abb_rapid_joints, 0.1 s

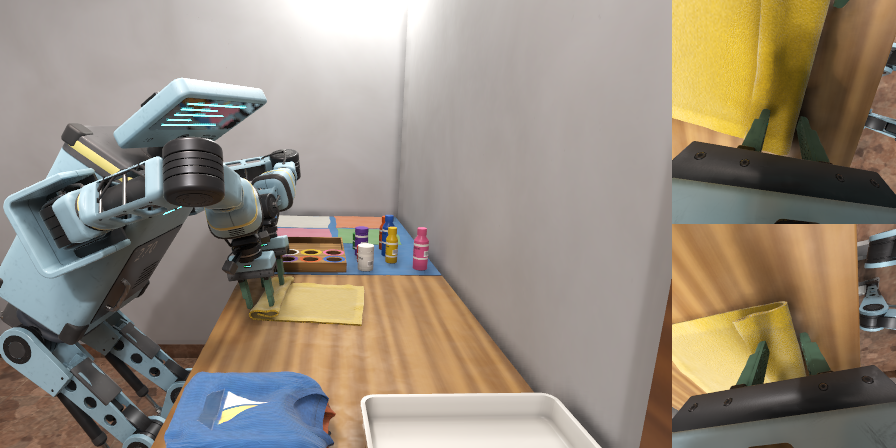R joints 148 24 -119 129 -97 57 15, 403 -66 26, 18 11 -98, -98 2 -17, 44. L joints 136 31 -109 130 79 -69 10, 402 78 26, 17 -12 -98, -99 0 -17, 39. Torso joints 304. Base. Camera 668 -1079 455, -8 97 -22, 100 9 2
T_ROB_R: MoveAbsJ [147.5,24.1,-119.4,129.2,-97.0,57.4,14.7], vmax, fine, tool0;
T_ROB_R: g_MoveTo 44.1;
T_ROB_L: MoveAbsJ [136.4,31.2,-108.5,130.5,79.4,-68.5,10.2], vmax, fine, tool0;
T_ROB_L: g_MoveTo 38.8;
Set_torso [303.6];
Set_base [0.0,0.0,0.0];

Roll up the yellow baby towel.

T_ROB_R: MoveAbsJ [147.3,24.1,-119.7,129.7,-98.3,57.3,15.8], vmax, fine, tool0;
T_ROB_R: g_MoveTo 32.2;
T_ROB_L: MoveAbsJ [136.2,31.2,-108.9,131.1,78.3,-68.6,11.0], vmax, fine, tool0;
T_ROB_L: g_MoveTo 31.8;
Set_base [0.1,0.0,0.0];
